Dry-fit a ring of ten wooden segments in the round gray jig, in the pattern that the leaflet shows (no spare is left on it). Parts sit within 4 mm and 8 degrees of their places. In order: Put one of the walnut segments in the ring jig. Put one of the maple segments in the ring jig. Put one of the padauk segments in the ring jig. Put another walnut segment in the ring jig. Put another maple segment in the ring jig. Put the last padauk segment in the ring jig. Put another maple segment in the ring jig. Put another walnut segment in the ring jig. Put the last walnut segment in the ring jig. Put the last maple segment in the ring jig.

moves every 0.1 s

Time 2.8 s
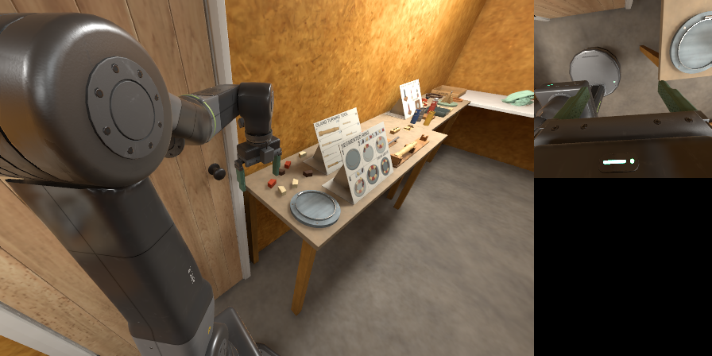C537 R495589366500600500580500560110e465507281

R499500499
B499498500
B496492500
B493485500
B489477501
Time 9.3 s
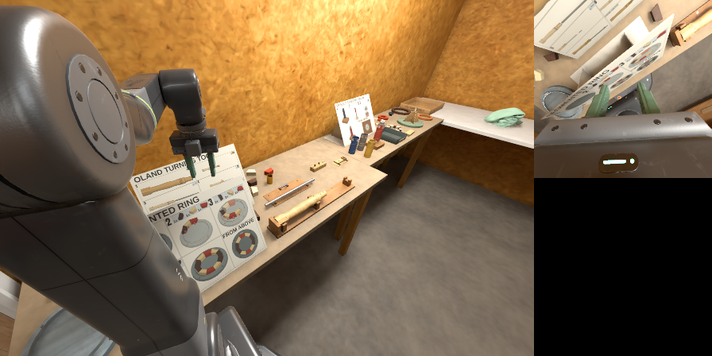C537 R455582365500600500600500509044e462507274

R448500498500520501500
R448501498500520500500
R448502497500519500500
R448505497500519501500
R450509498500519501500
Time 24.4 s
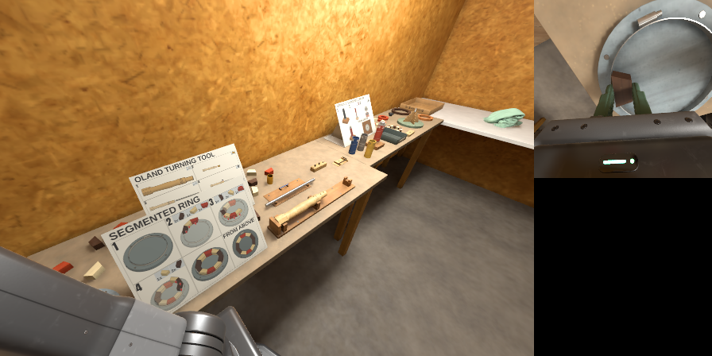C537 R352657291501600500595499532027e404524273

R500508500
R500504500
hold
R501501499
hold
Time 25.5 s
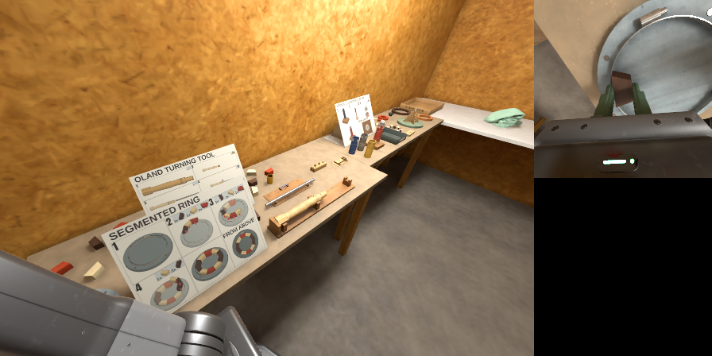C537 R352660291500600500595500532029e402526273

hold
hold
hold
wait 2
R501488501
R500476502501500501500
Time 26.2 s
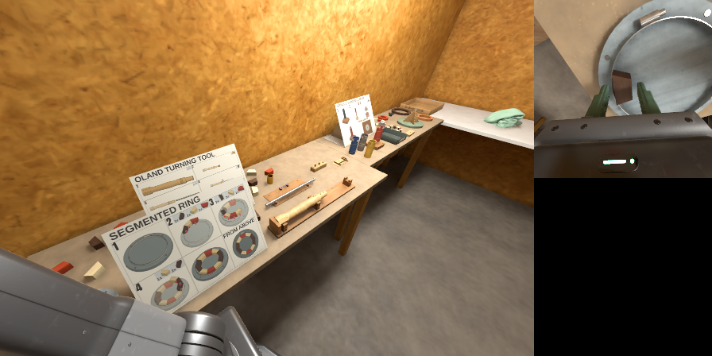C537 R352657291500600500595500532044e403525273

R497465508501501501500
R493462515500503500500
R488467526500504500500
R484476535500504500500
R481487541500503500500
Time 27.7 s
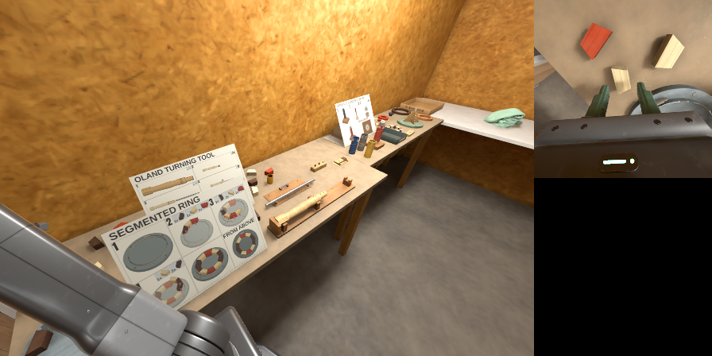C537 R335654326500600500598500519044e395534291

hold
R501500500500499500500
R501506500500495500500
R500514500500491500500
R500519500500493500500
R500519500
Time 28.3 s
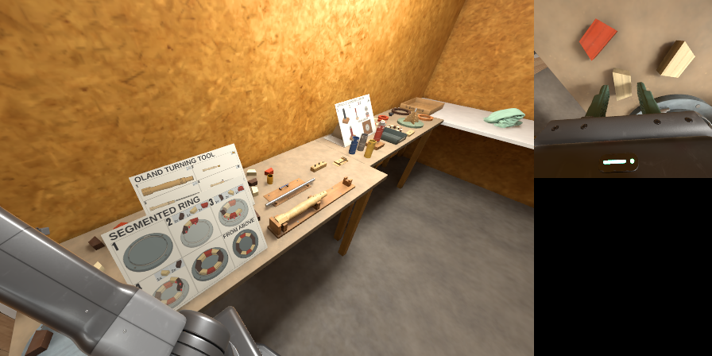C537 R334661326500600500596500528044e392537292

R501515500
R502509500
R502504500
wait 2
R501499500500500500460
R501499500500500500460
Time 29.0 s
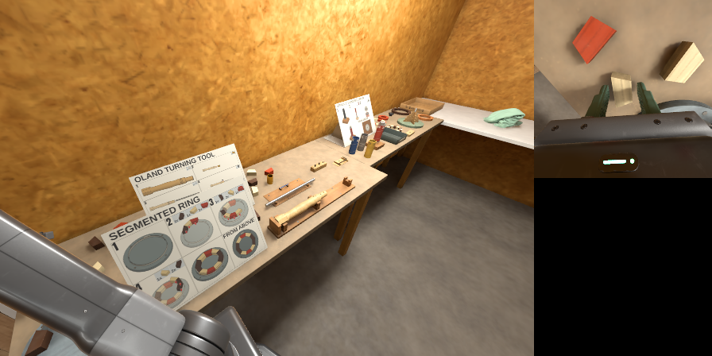C537 R334665326500600500596500528044e389539293

R501499500500500501460
hold
R501498500500500500466
hold
hold
hold
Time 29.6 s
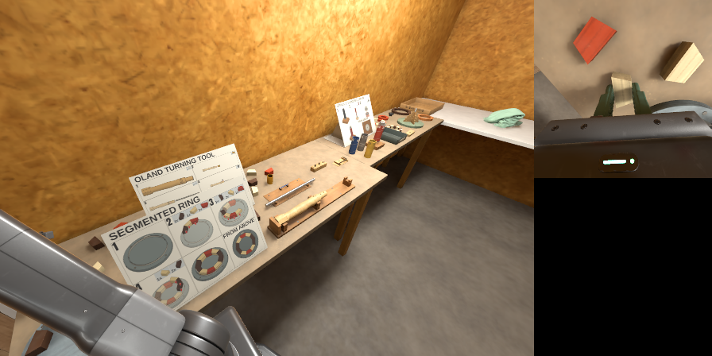C537 R334664326500600500596500528027e389539293

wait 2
R501489499
R502477499500501500500
R504466497500506500500
R506462494500512500500
R511463488500516500500
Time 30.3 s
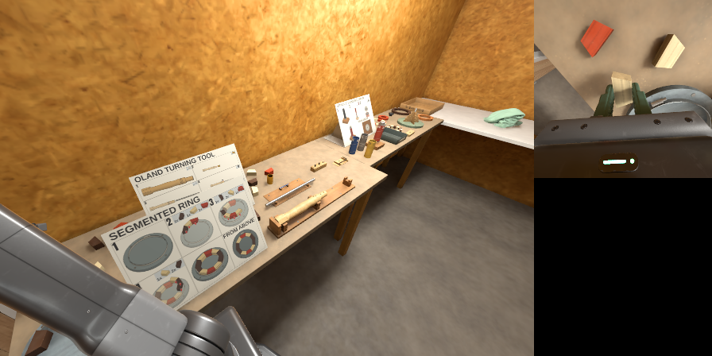C537 R335654326500600500598500522027e396532290

R516468481500516500500
R520476475500516500500
R523485472500516500500
R525496470500517500500
R526505470500516500500
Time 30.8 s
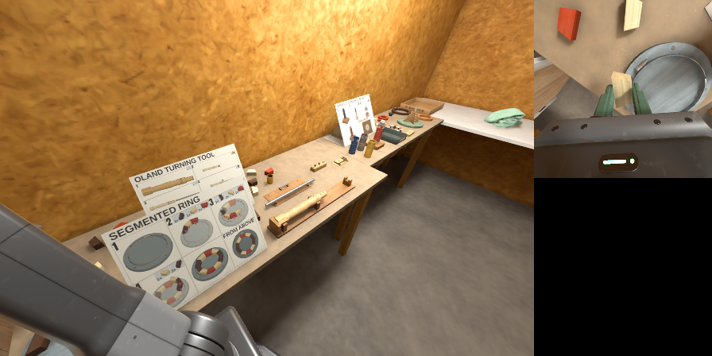C537 R345642312500600501599501488027e409522282

R522513473499515500500
R517517479499513500500
R511517488500510500500
R506513494500507500500
R503507498
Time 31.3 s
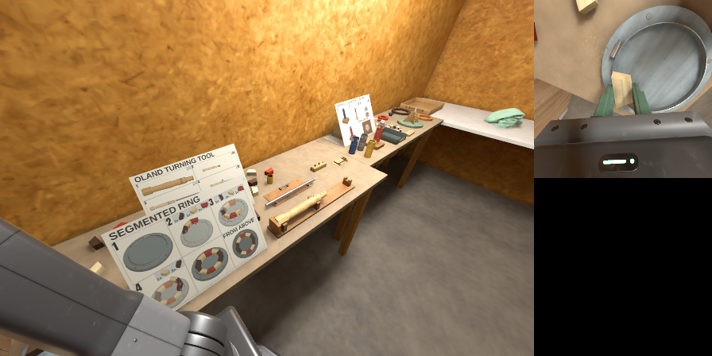C537 R352650302500600500594500467027e409522278

hold
hold
hold
R500506501
R500513501
R500518500
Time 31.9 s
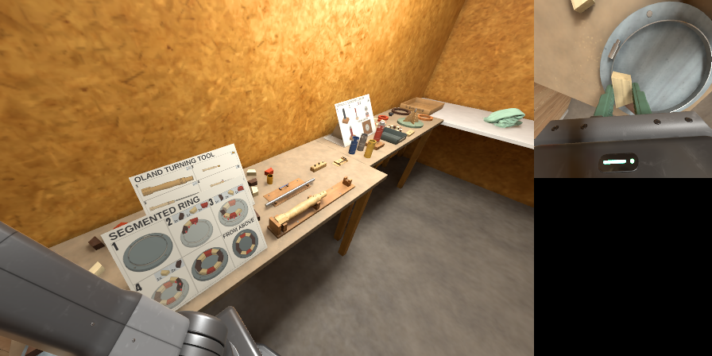C537 R352653302500600500594500466027e407523279

R500518500
R500514499500499500500
R500508499500497500500
R499504499
R500502499500498501500
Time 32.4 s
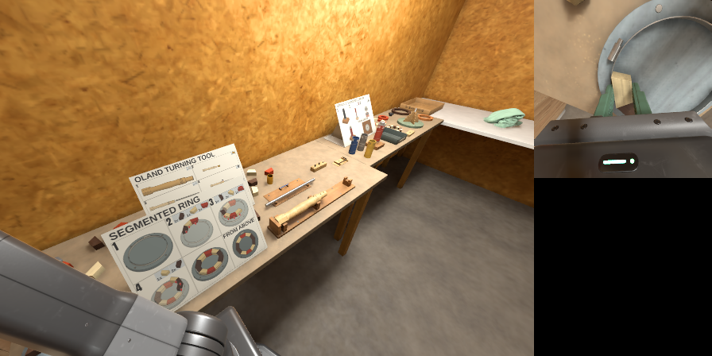C537 R351660302500600500595500469027e401526279

hold
R501500500
hold
hold
R501500501500500500517
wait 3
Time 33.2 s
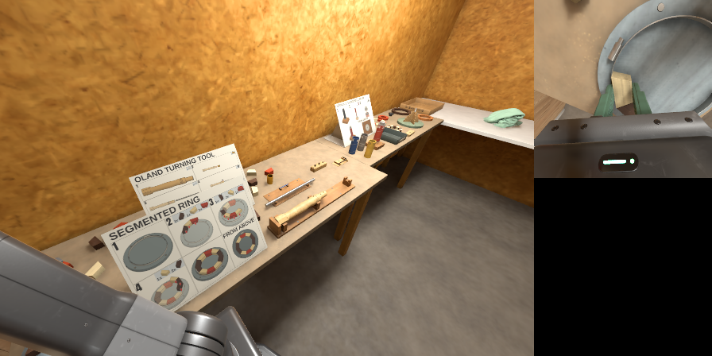C537 R351660302500600500595500470035e401527279

hold
R501499500
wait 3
R501487500
R501473502
R501461512500501500500
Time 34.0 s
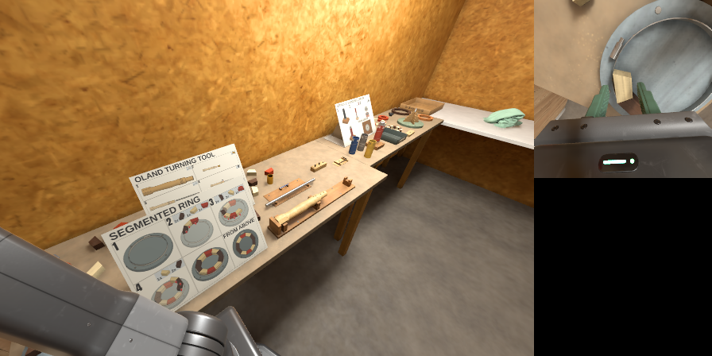C537 R351655302500600500595501470044e405524279

R500458525
R499467539500502500500
R499479548
R498490554500502500500
R498496556500502500500
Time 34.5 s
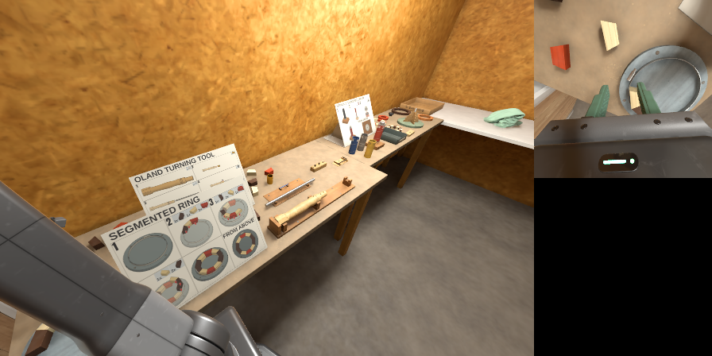C537 R351640323499600500594500467044e411521287

R499499556
R499500556501502500500
R499500556501502500500
R498499555500502500500
R498499555
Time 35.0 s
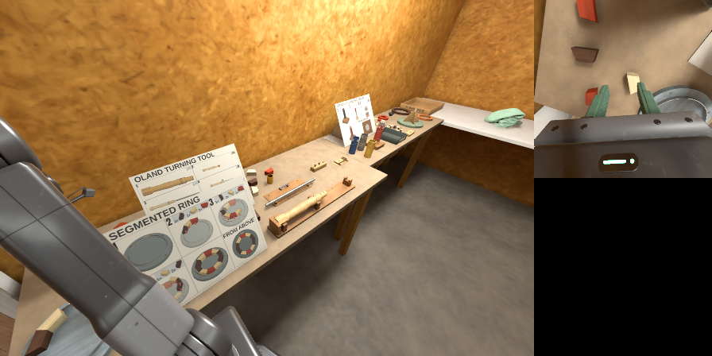C537 R350640353500600499593500464044e407529303

R499501555501502500500
R499506554
R498513552501502500500
R499522543
R500528532
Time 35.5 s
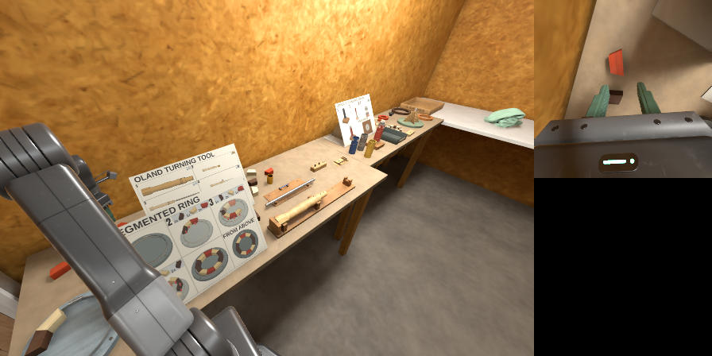C537 R349646381500600500592500461044e401541319

R500526517501501501500
R500520507
R500510501500501500500
hold
hold
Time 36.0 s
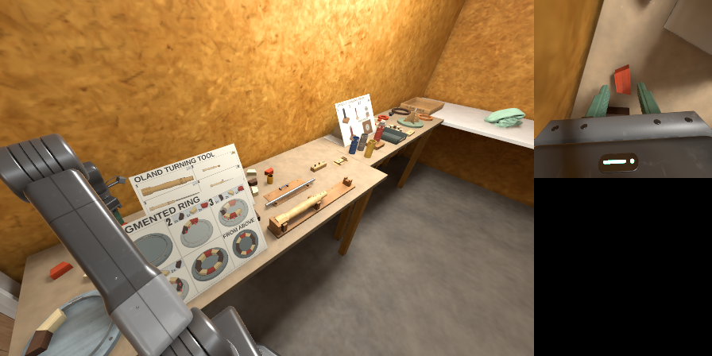C537 R349655386500600500591500460044e398548324

hold
hold
hold
R501499499
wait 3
R501515499
R500528498
R500525499
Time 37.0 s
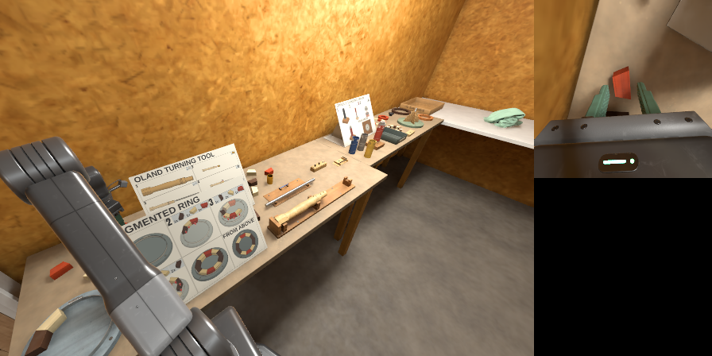C537 R349661386500600500591500460044e396550326

R500512500
hold
R501500499
R501499499500500500460
R500499500500500500460
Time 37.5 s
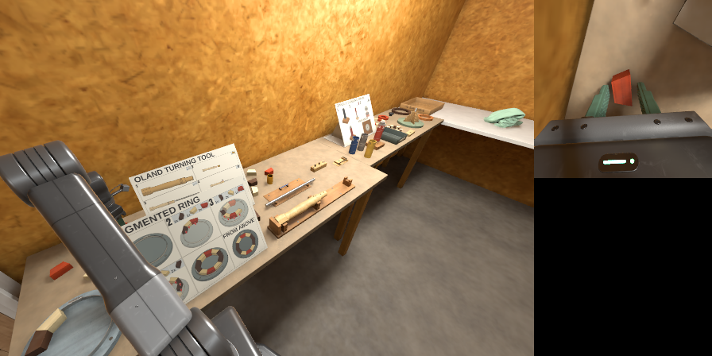C537 R349665386500600500591500460044e396552326

R500499500500500500460
hold
R501499499500500501470
hold
hold
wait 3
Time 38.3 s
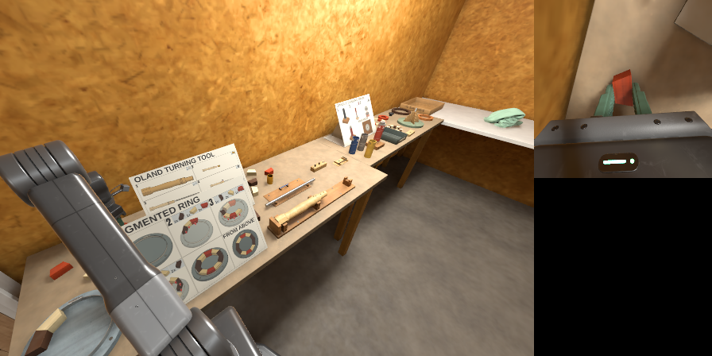C537 R349665386500600500591500460027e396552326

R501487500501499500500
R501475499501498500500
R501472498500492500500
R502476496500485499500
R502478494500481499500
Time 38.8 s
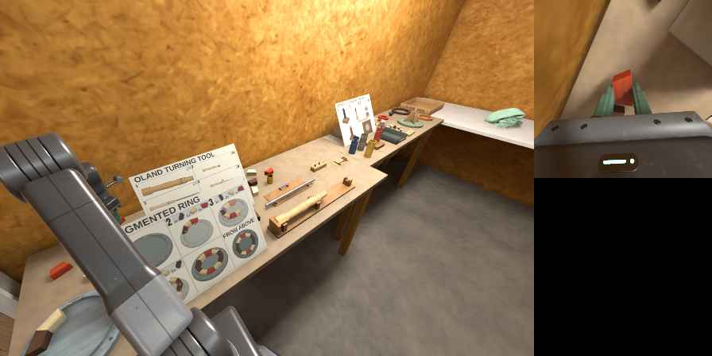C537 R349655385500600500596500471027e398547323

R502478491500481500500
R503479488500481500500
R503481485499481500500
R503484483499481500500
R503486481500482500500
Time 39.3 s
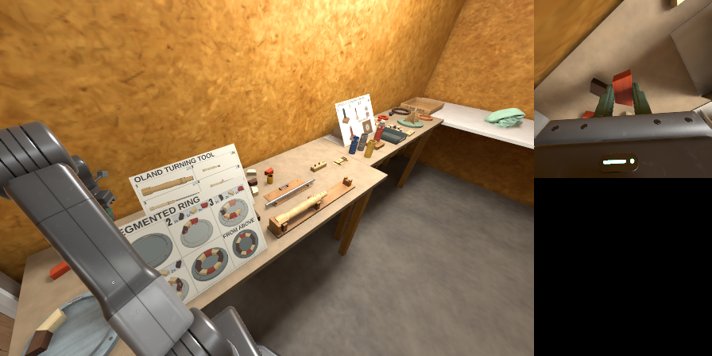C537 R350644377500600500599500510027e402539317

R503488479500482500500
R503491478500481500500
R502494478500481500500
R502496477500481500500
R503498477500481500500
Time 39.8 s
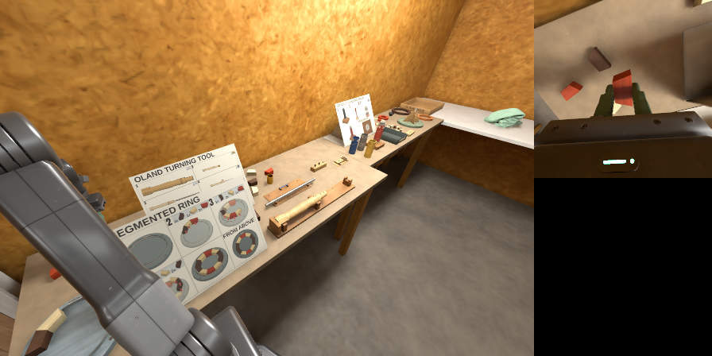C537 R350640366500600500590500544027e405533310

R503499477500481500500
R502499476500482500500
R502499476500482500500
R503499477499481500500
R504499477499481500500
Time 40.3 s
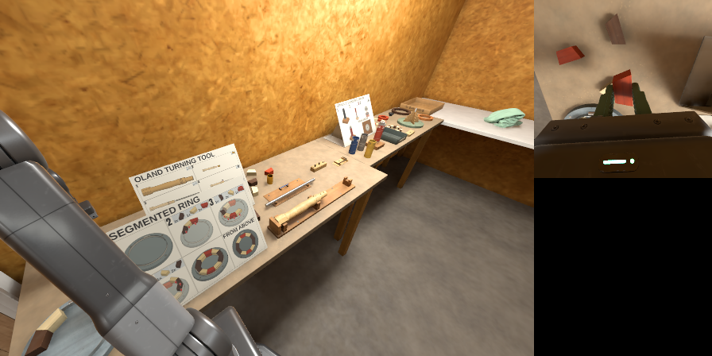C537 R351640353500600500569500573027e407528303

R503500477500481500500
R503499477500481500500
R504499476500481500500
R504499477500482500500
R504499477500482500500
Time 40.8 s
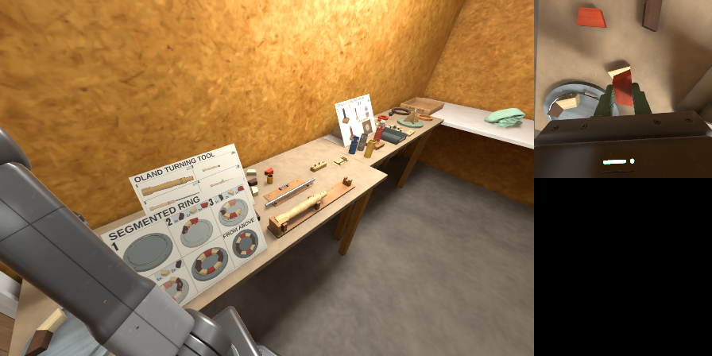C537 R352640341500600500540500592027e409525296

R505499477500481500500
R506499477500481500500
R506499477500481500500
R506500477499481500500
R506500477499481500500
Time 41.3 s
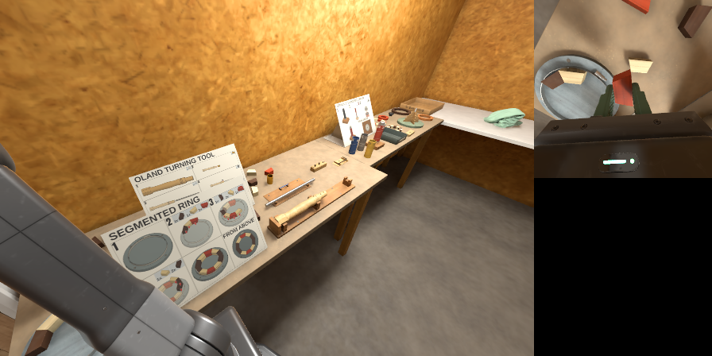C537 R354640329500600500505500600027e412521290

R506501477500481500500
R507502478500482500500
R507504478500482500500
R507506479500481500500
R507508480500481500500
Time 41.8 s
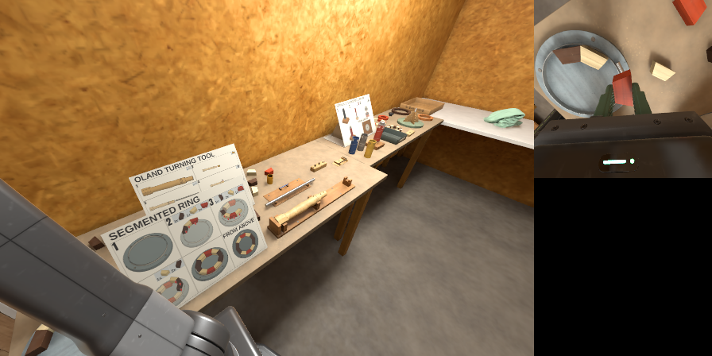C537 R357643317500600500470500595027e414519285

R507510481500481500500
R506512485500483500500
R505514489500485500500
R504512494499489500500
R502508497499492500500
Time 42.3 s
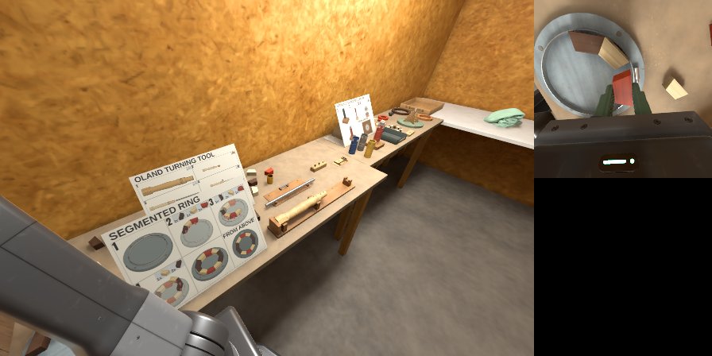C537 R359650311501600500445500584027e412520282

R501503499500496501500
hold
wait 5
R501500501
hold
hold
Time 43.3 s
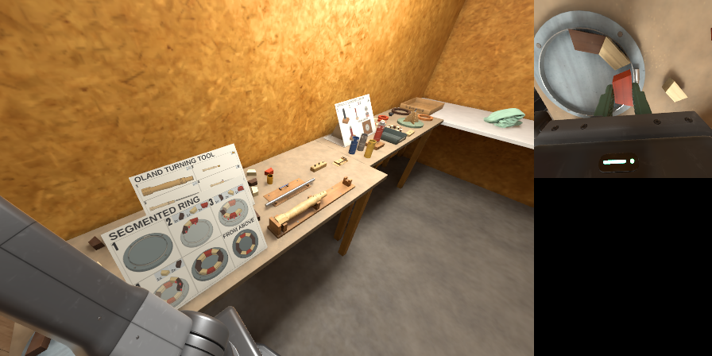C537 R359650311500600500443500582027e411521282

hold
R501505500
R500511499
R499517499500499500500
R500519500
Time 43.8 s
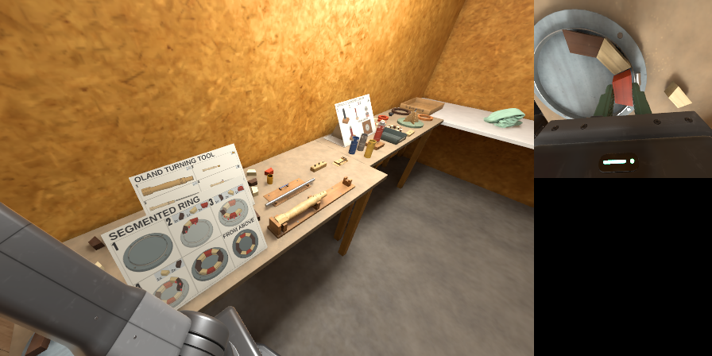C537 R359655311500600500443500582027e408523283

R500515500500498500500
R499509500500498500500
R498504500500498500500
R499502500500498500500
hold
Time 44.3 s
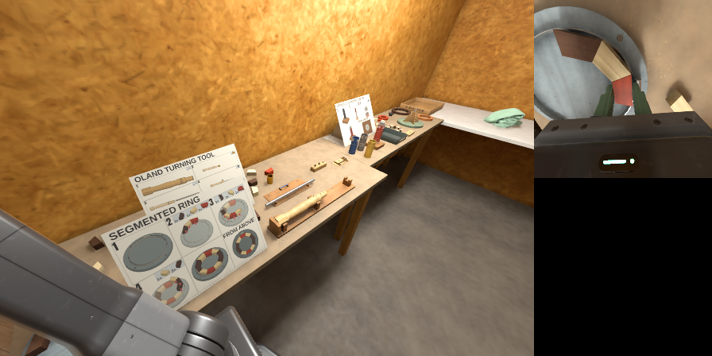C537 R358660311500600500440500580027e404526284

R501500500
hold
hold
R501500500500500500517
hold
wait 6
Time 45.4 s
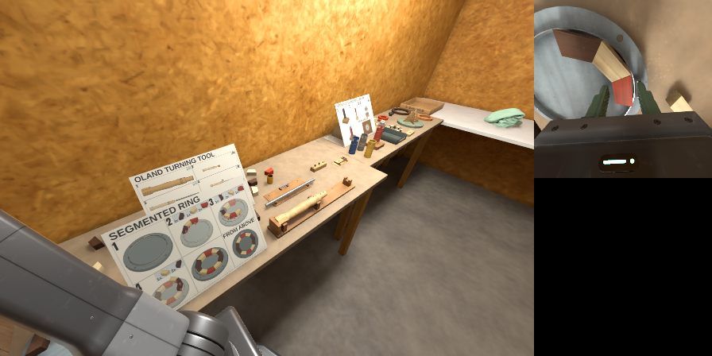C537 R358660311500600500440500580044e403526284

R502486500
R501473502500502501500
R499465507500509501500
R495465515500516500500
R491469524500519500500
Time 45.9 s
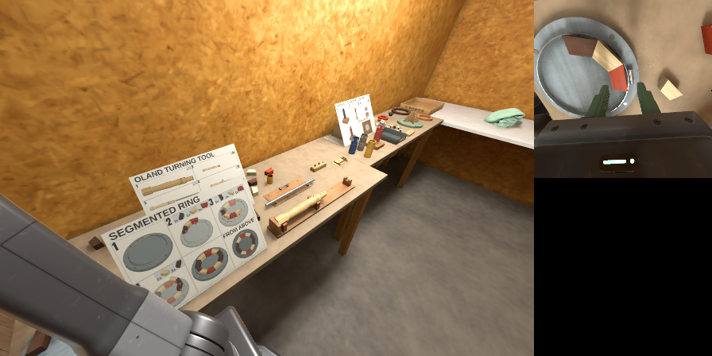C537 R357649313500600500447500585044e412520284

R488477532500520500500
R486486536500520500500
R485493538500519500500
R485497539500519500500
R484498540500520500500
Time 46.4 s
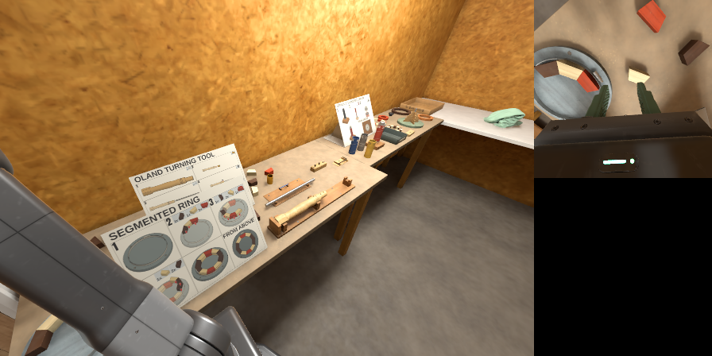C537 R349640333500600500485500599044e409524292

R484499540500520500500
R485500539501519500500
R486501539501519500500
R485503538500520500500
R485509537500520501500
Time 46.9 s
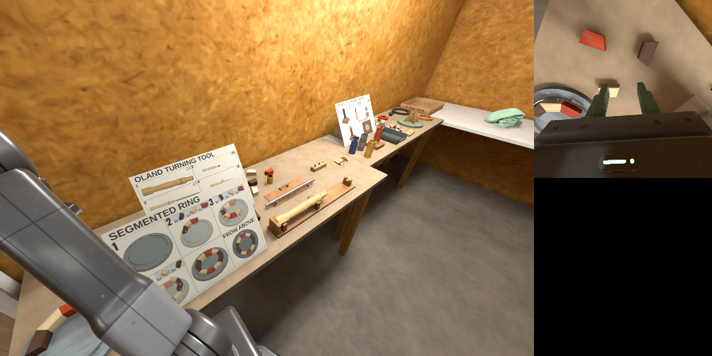C537 R341641354501600500522500598044e401533304

R487516535501519501500
R490522528501517500500
R492524520500515500500
R496521511500512501500
R499515505501509501500
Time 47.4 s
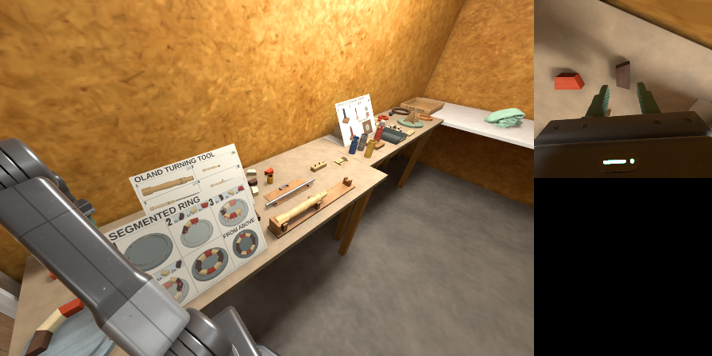C537 R336652368500600500550500587044e393545313

R501507501
R501502499
hold
hold
R501516499
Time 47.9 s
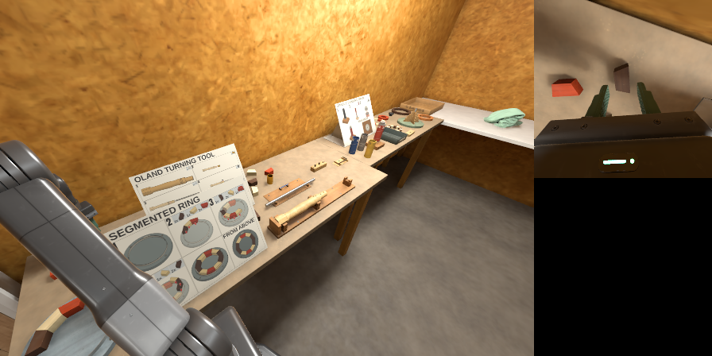C537 R335654368500600500553500585044e393546314

R500530499500501500500
R500527499
R500513500
hold
hold
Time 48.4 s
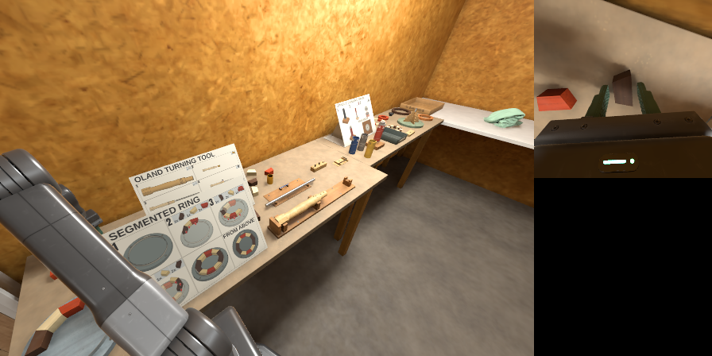C537 R335665368500600500554500584044e389551316

R501499499500500500460
R501499499500500500460
R501499500500500500460
hold
hold
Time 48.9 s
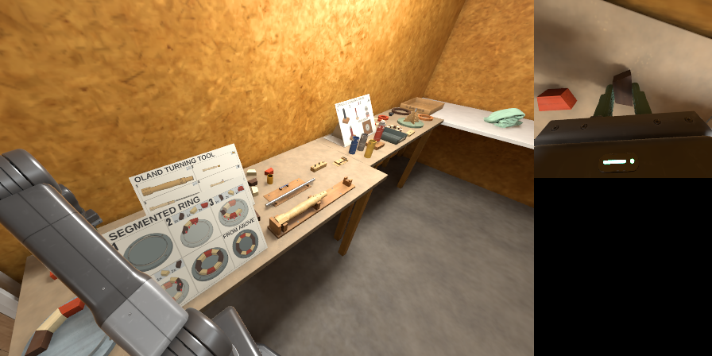C537 R335664368500600500554500584027e389551316

R501499500500500500473
hold
hold
R502499499
hold
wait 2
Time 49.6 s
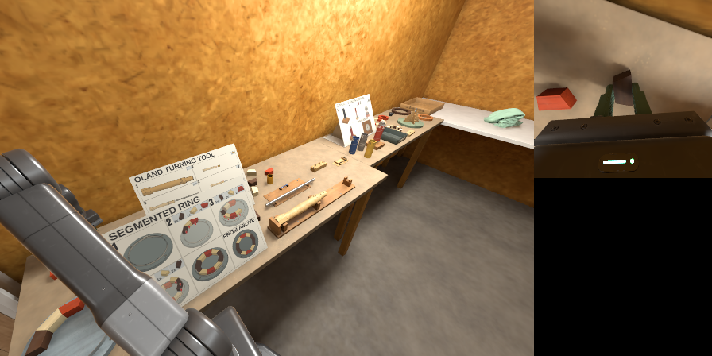C537 R335664368500600500554500584027e389551316

R501487500500499501500
R501475500500497501500
R502471498500491500500
R502475496500484500500
R502478494500481500500
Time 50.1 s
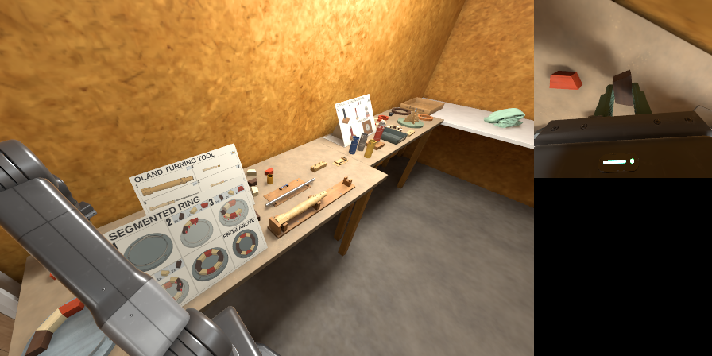C537 R335653367499600500539500592027e393545313

R503479492500481500500
R504480489500481500500
R505482486500480500500
R506484484500480500500
R507486482500480499500
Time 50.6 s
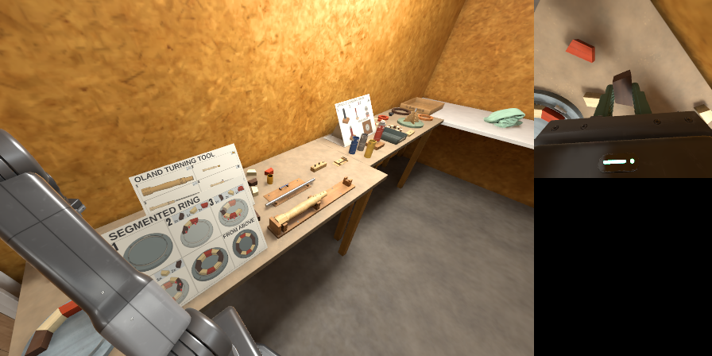C537 R337644360500600500503500600027e397538308

R507488481500481499500
R507491480499481500500
R507494479499480500500
R508496478500480500500
R508498478500481500500
